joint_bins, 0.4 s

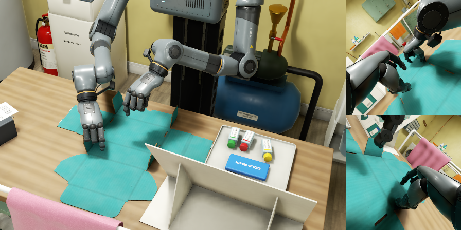R joints 26 19 -26 87 32 -50 -4, 672 -84 29, 19 14 -97, 81 54 24, 25, tips 16 18 124, 26 75 125, 6 44 75, -13 40 67. L joints 19 13 -38 112 0 -73 30, 566 5 114, 19 -7 -98, -92 32 -21, 25, tips 17 -18 124, 26 -75 125, 6 -44 75, -13 -40 67. Torso joints 654. Base. Camera 1553 476 1001, -73 -25 -64, -35 93 3

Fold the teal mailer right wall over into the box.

125 137 133 130 141 128 119 68 128 128 128 128 128 128 128 128 128 128 128 128 128 128 128 128 128 128 128 68 128 128 128 128 128 128 128 128 128 128 128 128 128 128 128 128
